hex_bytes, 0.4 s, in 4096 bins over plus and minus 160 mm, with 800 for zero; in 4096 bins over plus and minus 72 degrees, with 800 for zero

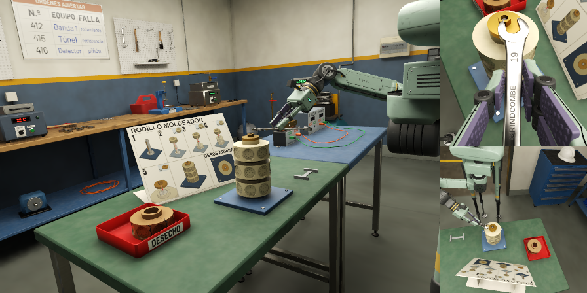R 192 171 1033, -73 63 -28, -36 1 93, 20. Base. Camera 1213, -2 22 98, 100 8 0

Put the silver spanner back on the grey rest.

7B385178E7178028ADFFF800800800
